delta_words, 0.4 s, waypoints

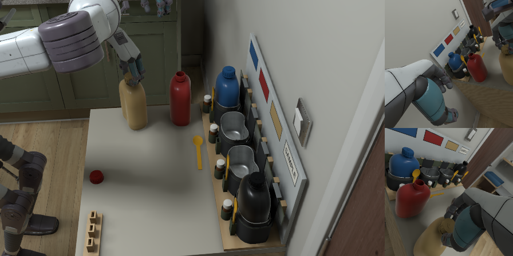R -196 893 1149, 1 100 2, 62 1 -78, 35, tips 20 30 153, 34 85 154, 9 85 153. L -130 818 1450, 12 99 -9, -79 15 60, 52, tips 21 -22 153, 34 -94 155, 9 -95 154. Base. Camera 1102, 1 70 71, 100 -1 0

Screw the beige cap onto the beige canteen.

R right 2 down 10 near 1 tipnear 1 cw 45 tipleft 1 close 15t505534489i498483496m499484495 L right 1 down 1 tipaway 0 open 1t500500500i500500500
